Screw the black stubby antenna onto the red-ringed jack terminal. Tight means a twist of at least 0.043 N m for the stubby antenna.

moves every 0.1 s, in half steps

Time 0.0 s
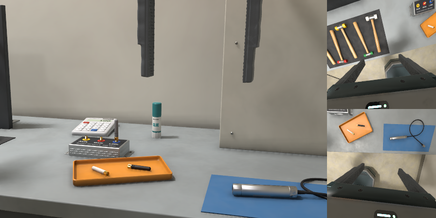C511 R510517379500600500595500468128e538460299 L373514437500600500595500468128e300458394

R499498498500500500487 L499498498
R496502505498504501500
R493508516497512502487
R487516530493522504500
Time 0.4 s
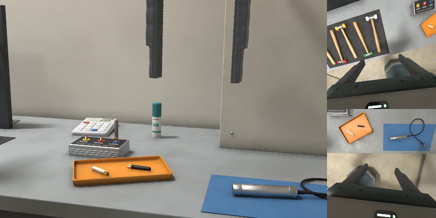C511 R509518380499600499593500464102e537460300 L373513436500600500595500468128e300458394

R482524545490532506488
R476528555489540509500
R473532562487544510487
R472534564488546511500
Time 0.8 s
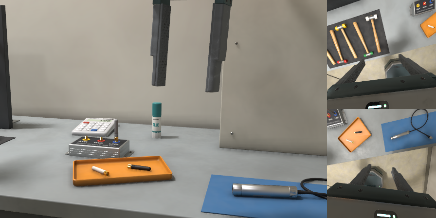C511 R506522389493600493584501446077e532462310 L373514437500600500595500468128e300458394

R473536566489548513487 L498498497
R472536567489548513500
R472538567490548515487
R470538568492548514500
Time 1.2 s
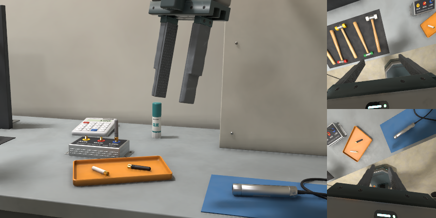C511 R502528400483598489567503426052e525466321 L373514437500600500595500468128e300458394

R472540567493548516488
R472540567493548516500
R472542567496548516487
R472544567496548516500
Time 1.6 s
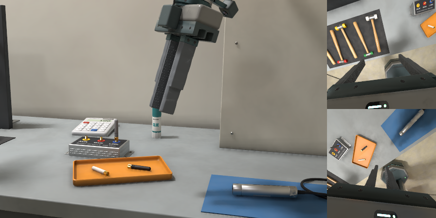C511 R497535411472595491545504411027e516471331 L373514437500600500595500468128e300458394

R471544565498548517490
R471546565498548517500
R472548564500548516500
R473550562501548518500
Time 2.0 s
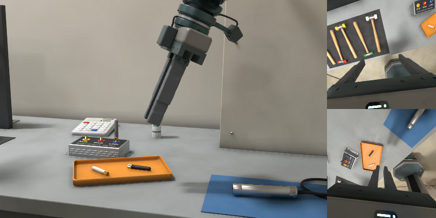C511 R493543422461592498519506402017e508477338 L373514437500600500595500468128e300458394

R473552562501548518500
R474554559504548519500
R475558556504548519500
R475558549505548518500
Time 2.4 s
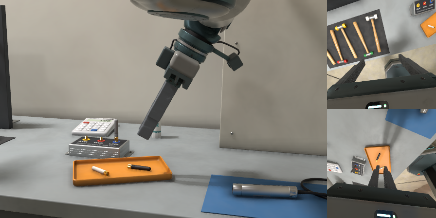C511 R489552432453588510493507401017e503484341 L373514437500600500595500468128e300458394

R478558542506544515500
R481554532505536513500
R484548521505526509500
R490538510503516505500
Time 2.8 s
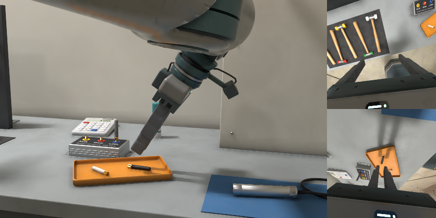C511 R486560437450584521474508404017e504492340 L373514437500600500595500468128e300458394

hold
hold
hold
hold
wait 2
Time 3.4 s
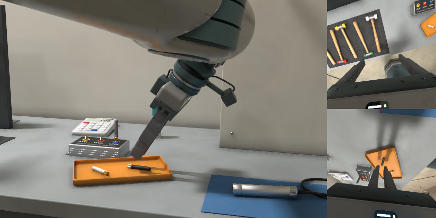C511 R485563438450584522471508405017e504494339 L373514437500600500595500468128e300458394

hold
R498496492
R498494492
hold
hold
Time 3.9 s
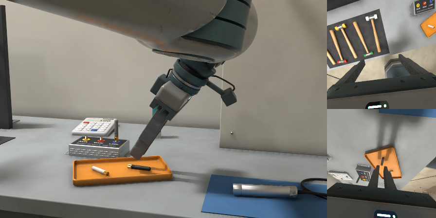C511 R485562437450584522471509405017e505494338 L373514436500600500595500468128e300458394

hold
R496508498
R496518500
R494528501
R494530501503502501500
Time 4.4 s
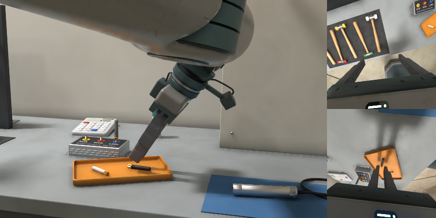C511 R485565438450584522472508404017e503495339 L373514437500600500595500468128e300458394

R496526498
R498520497
R500512496500500500500
hold
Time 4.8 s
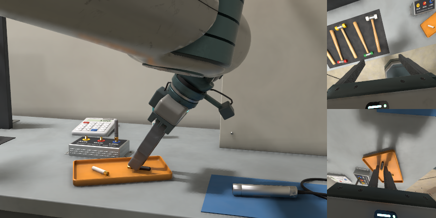C511 R485569438450583523471509405017e503497339 L373514436500600500595500468128e300458394

hold
R498498497500500500484
hold
hold
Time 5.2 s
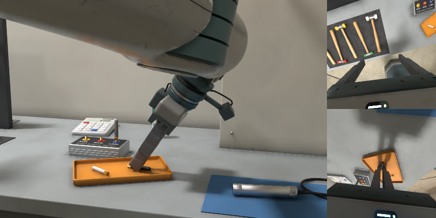C511 R485569438450583523471509405008e502497340 L373514437500600500595500468128e300458394

hold
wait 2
R498484497502498496500
R496472498504494491500
R496460500508488482500
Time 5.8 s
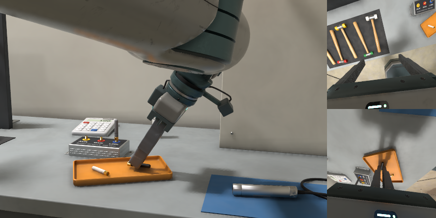C511 R484567438452584523473511404008e503497339 L373514437500600500595500468128e300458394

R494456501513480474500
R494456506516476468500
R492454509516472463500e505448501
R489454513518472462500
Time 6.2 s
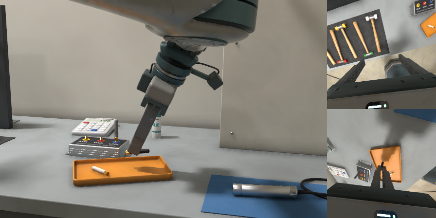C511 R483561439462589525486521403008e507490338 L373514436500600500595500468128e300458394

R487454517517472461500
R485456518518472460500
R482460522518472460500
R481462523518472460500
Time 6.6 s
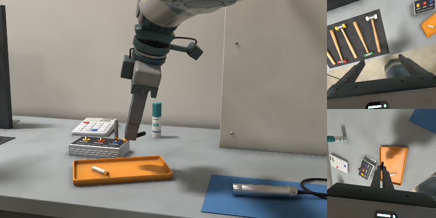C511 R481554443480593530509532406008e507482339 L373514437500600500595500468128e300458394

R480464525518470462500
R477468529518470462500
R477472529517472461500
R474474531518472460500
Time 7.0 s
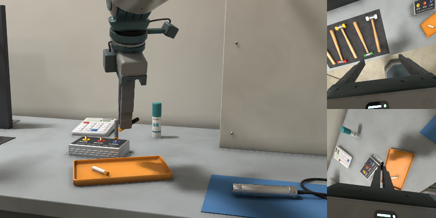C511 R478549448494593536531536412008e504476341 L373514437500600500595500468128e300458394

R474476531518472460500
R474480531518472460500
R472482532519472461500
R472488532519470461500
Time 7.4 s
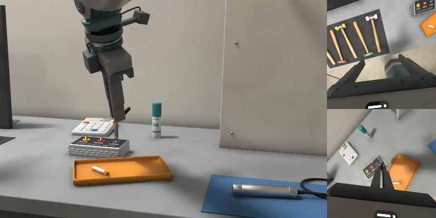C511 R474547453508589545552535422008e500472344 L373514437500600500595500468128e300458394

R472490532519470461500
R472494532518470460500
R472496532518472460500
R470502531518472460500
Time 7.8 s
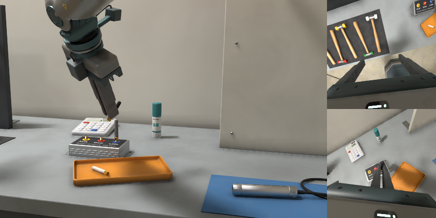C511 R469546459518581556570529435008e495470347 L373514437500600500595500468128e300458394

R471504530519472461500
R471510530519470461500
R475514528519472461500
R477520525518472460500
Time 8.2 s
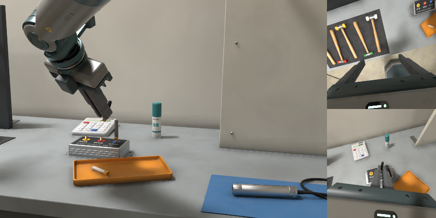C511 R465548464525570567585518450008e490471349 L373514437500600500595500468128e300458394

R477524520518472460500
R481528515518472462500
R485530511515474466500
R492532507511482475500
